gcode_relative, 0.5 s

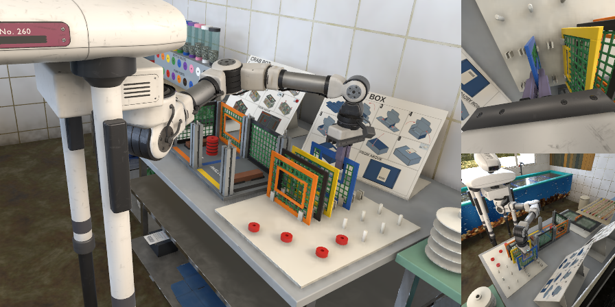R 777 -131 929, 0 0 -100, -100 -1 0, 5. Base. Camera -85 -803 1405, 53 75 -41, 83 -55 6

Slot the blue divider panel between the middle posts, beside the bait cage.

G91 G1 X-0.6 Y1.3 Z86.2 A-0.1 B0.0 C0.6 S0.0
